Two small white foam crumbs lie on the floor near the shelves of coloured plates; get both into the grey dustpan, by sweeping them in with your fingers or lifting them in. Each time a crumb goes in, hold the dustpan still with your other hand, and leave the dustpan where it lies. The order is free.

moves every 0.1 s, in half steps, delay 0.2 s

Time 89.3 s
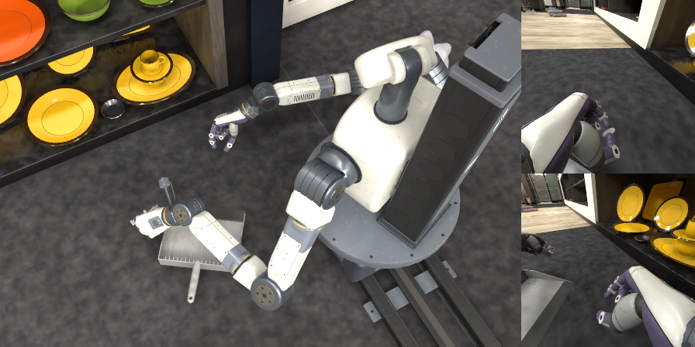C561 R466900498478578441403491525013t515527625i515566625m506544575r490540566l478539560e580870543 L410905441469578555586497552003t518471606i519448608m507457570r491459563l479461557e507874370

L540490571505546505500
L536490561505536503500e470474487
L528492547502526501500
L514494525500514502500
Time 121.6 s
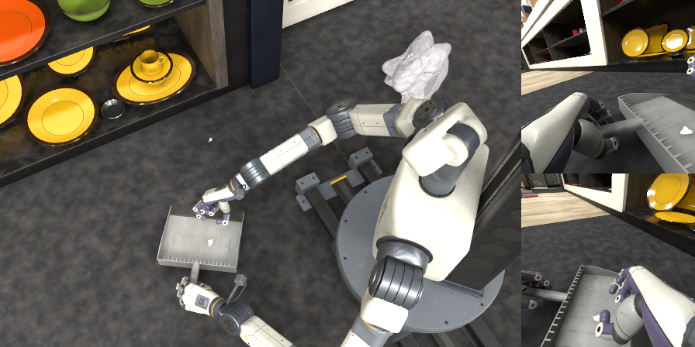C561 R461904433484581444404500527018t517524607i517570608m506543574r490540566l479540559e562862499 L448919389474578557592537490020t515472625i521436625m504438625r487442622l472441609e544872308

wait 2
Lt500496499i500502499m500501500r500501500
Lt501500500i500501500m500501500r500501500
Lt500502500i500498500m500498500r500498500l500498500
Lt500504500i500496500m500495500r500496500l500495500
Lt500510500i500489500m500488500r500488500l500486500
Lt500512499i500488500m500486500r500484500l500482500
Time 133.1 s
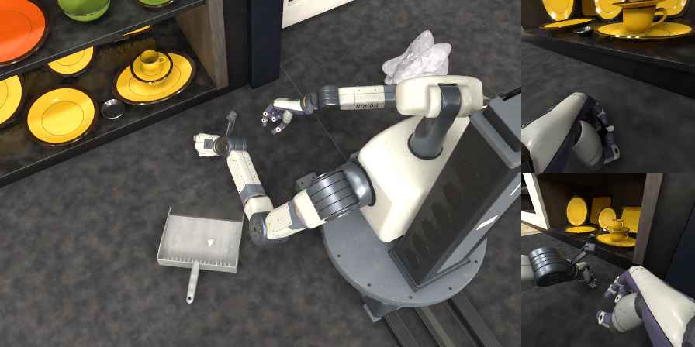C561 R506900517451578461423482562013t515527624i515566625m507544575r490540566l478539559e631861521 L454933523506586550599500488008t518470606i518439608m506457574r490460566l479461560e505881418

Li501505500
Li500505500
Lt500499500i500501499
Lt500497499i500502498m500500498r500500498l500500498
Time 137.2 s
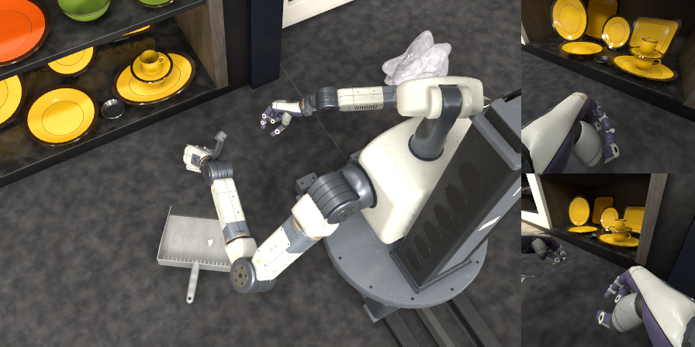C561 R504900513452578460422483560013t515527624i515566625m507543575r490540566l478539559e630861521 L451902493516576563597500475001t518469607i519449608m507457572r490459564l478461558e494871380

B467502569
B465504574
B465506574
B468507571
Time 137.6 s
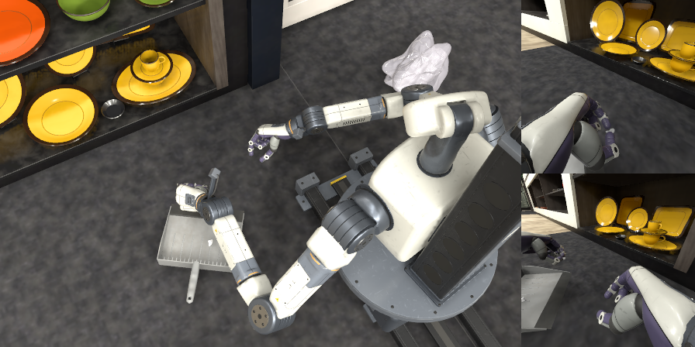C561 R494900485460578452413482545013t515527624i515566625m507544575r490540566l478539559e618861515 L445902456505576565600500492001t518469607i519449608m507457572r490459564l478461558e506871354

B472508563
B477508552
B484506537
B491504521
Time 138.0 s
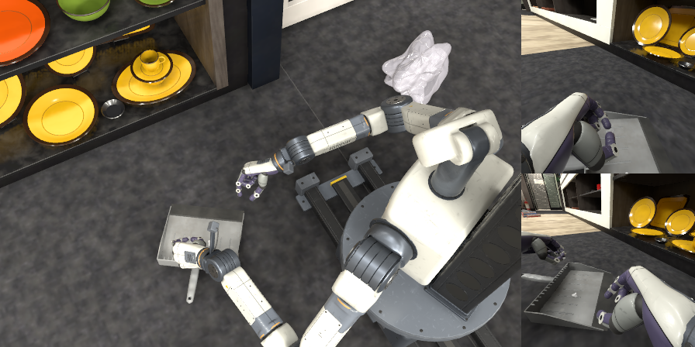C561 R487900451470578445405482527013t515527624i515566625m507543575r490540566l478539559e602861504 L444902413493576565599500512001t518469607i519449608m507457572r490459564l478461558e525871324

hold
hold
hold
hold
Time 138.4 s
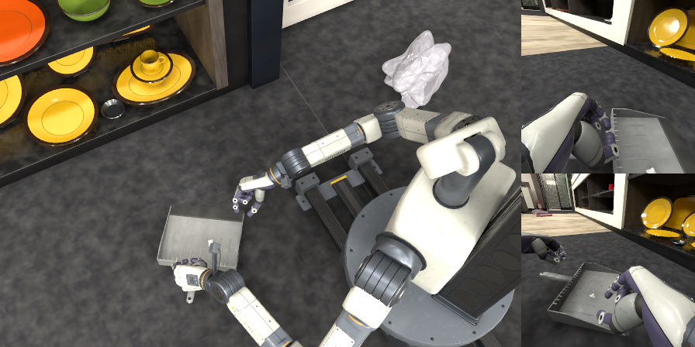C561 R486900441473578444404482522013t515527624i515566625m507543575r490540566l478539559e597861498 L445902400489576565599500517001t518469607i519449608m507457572r490459564l478461558e533871313

hold
R496526491
R493554481
R491582471 Lt499499500
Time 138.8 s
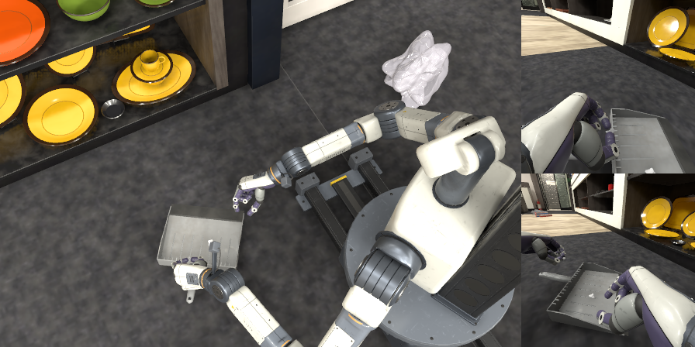C561 R486900441472578444404482523013t515527624i515566625m507543575r490540566l478539559e597861499 L445902401489576564599500517001t518469607i519449608m507457572r490459564l478461558e532871314

R489590470500502500500
R490586469
R493572473
R497552478
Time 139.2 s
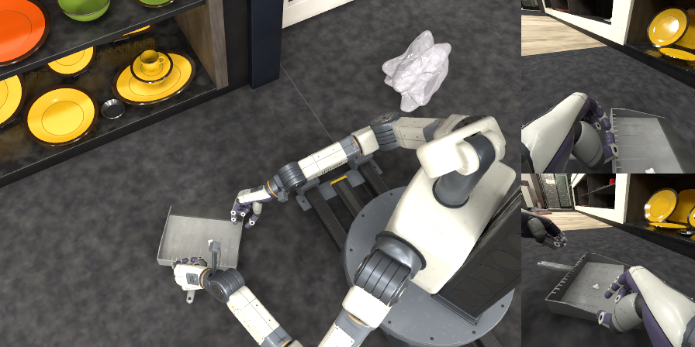C561 R484916435473578443404483523013t515527624i515566625m507543575r490540566l478539559e595866491 L445902401489576564599500517001t517469607i519449608m507457572r490459564l478461558e532871313

R498538482
R500520492
R500508498
hold
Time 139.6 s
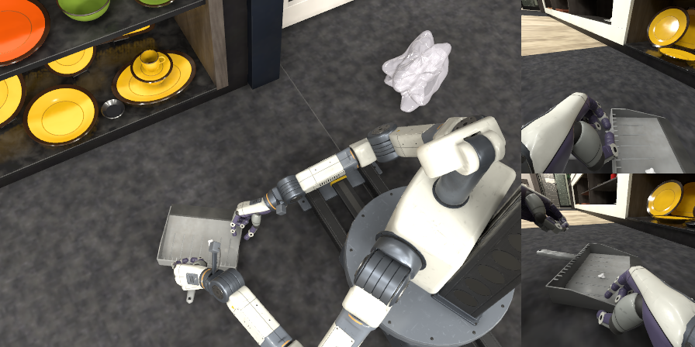C561 R483926431472578443404483523013t515527624i515566625m507543575r490540566l478539559e593870484 L445902401489576564599500517001t517468607i519449608m507457572r490459564l478461558e532871313

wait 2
Rt500505500i501495500
Lt501500499
Ri501495500
Rt500504500i500495500
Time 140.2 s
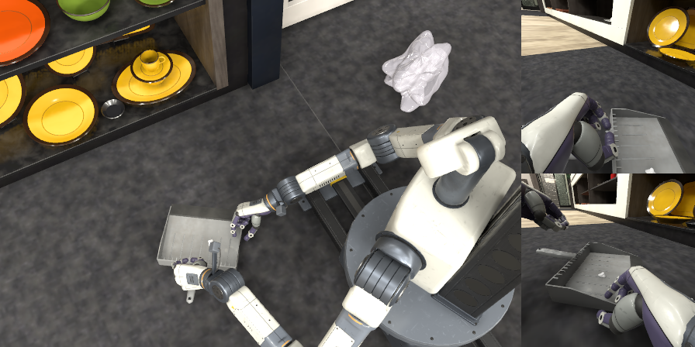C561 R483926431472578444404483523012t515528624i515566626m507543575r490540566l478539559e593870483 L445902401489576564599500517001t517468607i519449608m507457572r490459564l478461558e532871313

Rt500503500i500495500
Rt500503500i500495500
Rt500504500i501494500
Ri501495500
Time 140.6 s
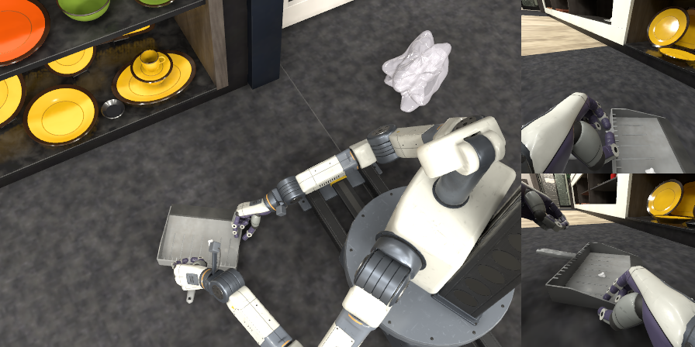C561 R483926431472578444404483523003t515534624i516559626m507543575r490540566l478539559e593870483 L445902401489576564599500517001t518469606i519449608m507457572r490459564l478461558e532871313

Rt500504500i501495499
Rt500504500i500499499
Rt500504500
Rt500503499i501495499m500500499
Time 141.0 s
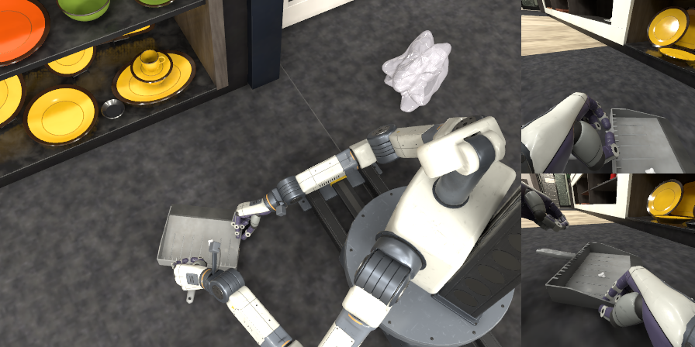C561 R483926431472578444404483523000t516537624i517554626m507543575r490540566l478539559e593870483 L445902401489576564599500517001t518469606i519449608m507457572r490459564l478461558e532871313

Rt500506497i501490497m500500497r500500497l501501498
Rt501508497i502487496
Rm500500497r500500497l501501497
Rt501510497m500500497r500500497 L499500504
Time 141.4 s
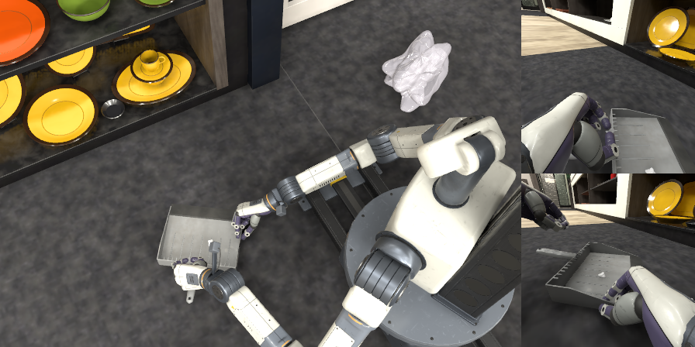C561 R483926431472578444404483523000t515539624i517553626m507544574r490540566l479539559e593870483 L445902401489576564599500517001t518469606i519449608m507457572r490459564l478461558e532871313

Rm500500497r500500497l500500498 L497506521
Rm500500497r500500497l500500498 L494512545498500500500
L490520568496500499500
Rm500500497r500500497l500501498 L488522585494500499500
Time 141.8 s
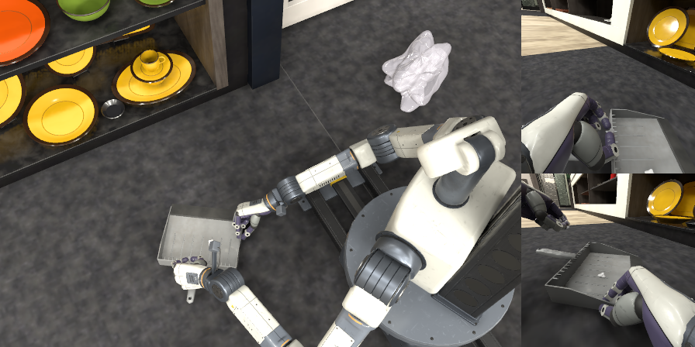C561 R483926431472578444404483523000t516539624i517552626m507544570r490540562l479540556e593870483 L445902402489576564599500517001t518469606i519449608m507457572r490459564l478461558e532872315

L486530594494500499500
Rm500500497r500501497l500501498 L486538596494502499500
L486550588494502499500
Rm500501497l500501498 L488562575494500499500
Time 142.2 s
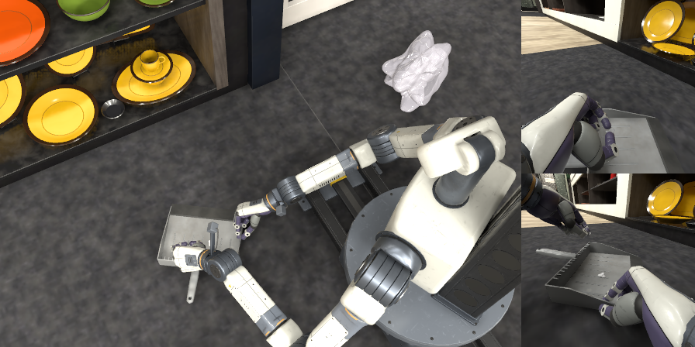C561 R483926431472578444404483523000t516539624i517552626m507544566r491540559l479541553e593870483 L443907418490578562599500517001t518469606i519449608m507457572r490459564l478461558e528877330

Rr499501499 L491572558494500499500e494508569
L494570543e498504552
L496560526e501504537
Rr500502499 L498548517e503504530
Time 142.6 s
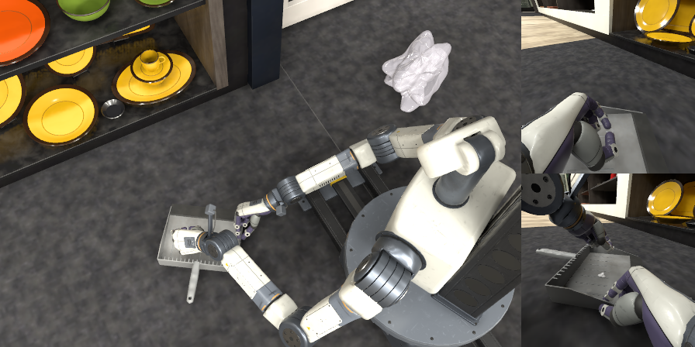C561 R483926431472578444404483523000t516539624i517552626m507544563r490541557l478542551e593870483 L441919433491580559599500516001t518469606i519449608m507457572r490459564l478461558e526880347

L498536509e502502518
L499526504
L500516502t499499500
hold
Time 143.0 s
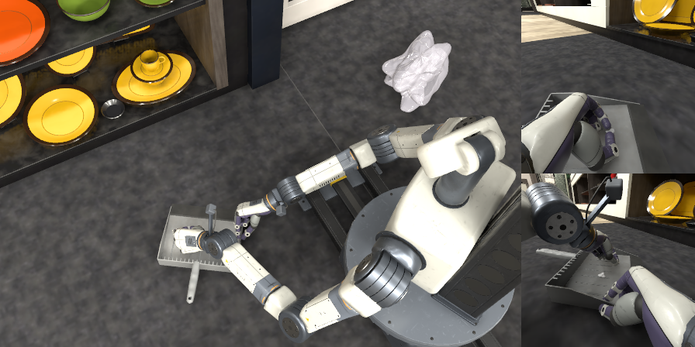C561 R483926431472578444404483523000t516539624i517552626m507545563r490543556l478542551e593870483 L440929437491581558599500515001t518469606i519449608m507457572r490459564l478461558e526880353

hold
hold
hold
Li500501500
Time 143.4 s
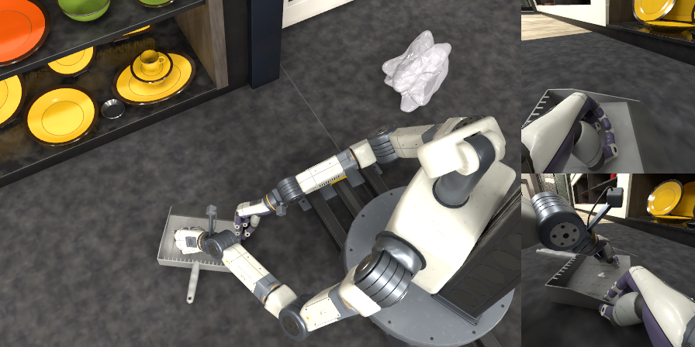C561 R483926431472578444404483523000t516539624i517552626m507545563r490543556l478542551e593870483 L440931437491581558599500516001t517468607i519449608m507457572r490459564l478461558e526880354

Lt500503500i500498500
Lt500505501i499495500
Lt499511500i498484500
Lt499513500i497479500m500500501r500500501l500500501
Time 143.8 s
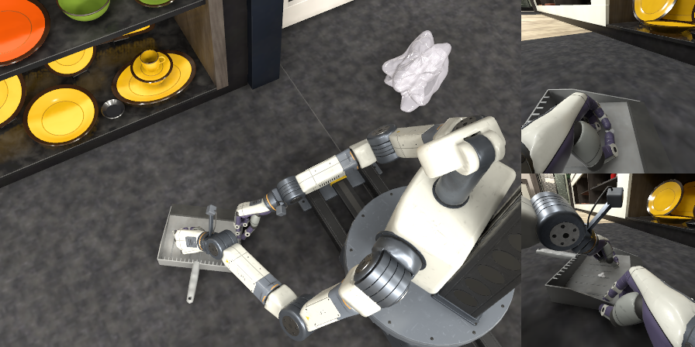C561 R483926431472578444404483523000t516539624i517552626m507545563r490543556l478542551e593870483 L440931437491581558599500516001t517469607i519448608m507457572r490459564l478461558e526880354

Lt500508499m500500502r500500502
Lt500502500
Lt500499500l501500501
Lt500499500i500499500
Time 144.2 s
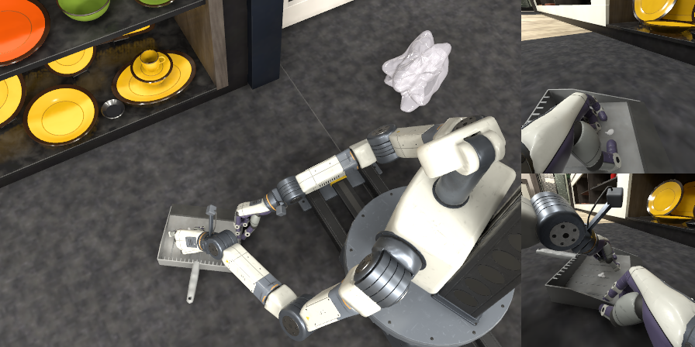C561 R483926431472578444404483523000t516539624i517552626m507545563r490543556l478542551e593870483 L440931437491581558599500516024t516482607i517429608m507457573r490459565l478461559e526880354

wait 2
L500490500
L500470500
L499444496
L500420492
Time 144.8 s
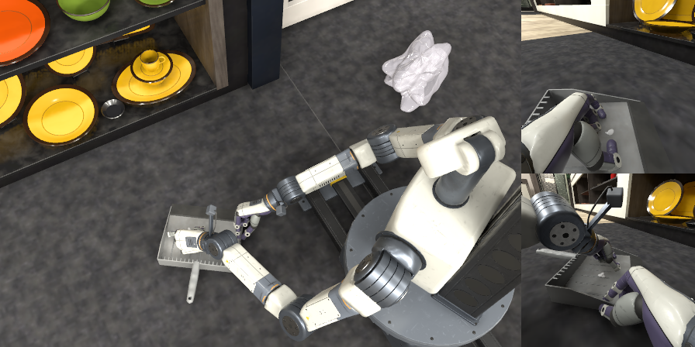C561 R483926431472578444404483523000t516539624i517552626m507545563r490543556l478542551e593870483 L440930437491581558599500516024t516481607i516426608m507457574r490459566l479461559e526880354

L503404477
L506400457e488488443
L511412437e492484426
L514426424
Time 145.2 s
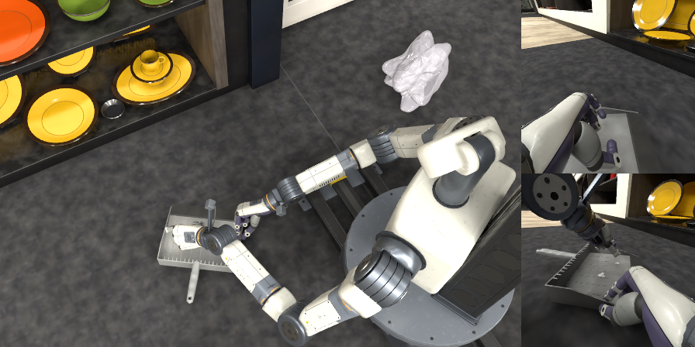C561 R483926431472578444404483523000t516539624i517552626m507545563r490543556l478542551e593870483 L440916435490581558599500516024t516481607i516426608m507457574r490459566l479461559e525880349

L512440423
L511456436
L506472457
L503488481
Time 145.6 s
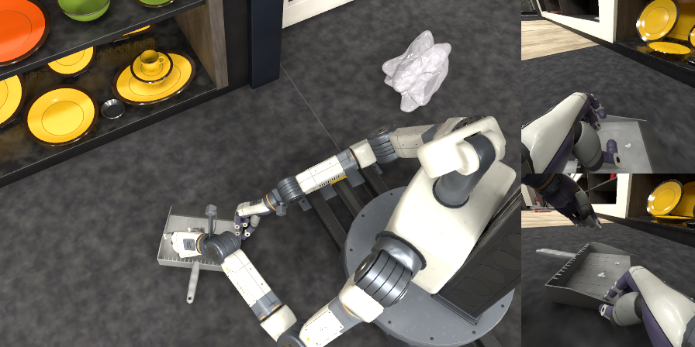C561 R483926431472578444404483523000t516539624i517552626m507545563r490543556l478542551e593870483 L442901422490581558599500516024t516481607i516426608m507457574r490459566l479461559e525876334

hold
hold
hold
Rt500505498i500495498
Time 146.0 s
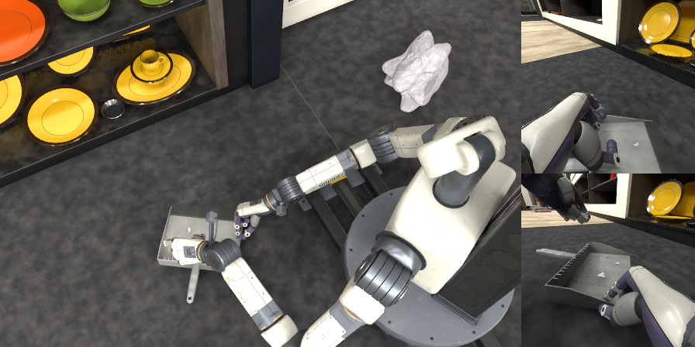C561 R483926431472578444404483523000t516539624i517552626m507545563r490543556l478542551e593870483 L443897416491581558599500516024t516481607i516426608m507457574r490459566l479461559e525875329

Rt501500500i500499500
Rt500498500i500502500
Rt500496500i500504500
Rt500490500i499512499m500499503r500499502l500499501
Rt499478499i498527499m500499506r500497503l501497503
Rt499484500i498526499r500498506l500499504
